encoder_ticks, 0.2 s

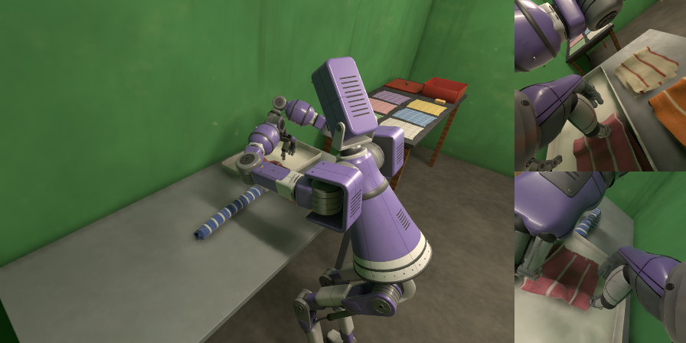R joints 105 37 -56 63 101 -91 -65, 596 -186 951, 0 0 -100, 1 100 0, 46, tips 15 17 124, 21 78 125, 4 78 125, -13 79 122. L joints 110 3 -75 82 87 -67 -16, 467 -189 952, 0 0 -100, 1 100 0, 47, tips 15 -16 124, 21 -78 125, 4 -78 125, -12 -79 122. Torso joints 375. Base. Camera -209 900 1702, 51 -65 -56, -77 -64 5
3240,2465,1413,2769,3200,1015,1313,46,15,17,124,21,78,125,4,78,125,-13,79,122,3303,2086,1198,2982,3041,1288,1871,47,15,-16,124,21,-78,125,4,-78,125,-12,-79,122,375,0,0,2048

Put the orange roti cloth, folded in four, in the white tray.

3237,2473,1415,2785,3202,1017,1320,47,15,16,124,21,78,125,4,79,125,-13,79,122,3304,2088,1197,2992,3037,1288,1880,47,15,-16,124,21,-78,125,4,-79,125,-12,-79,122,375,-22,0,2047
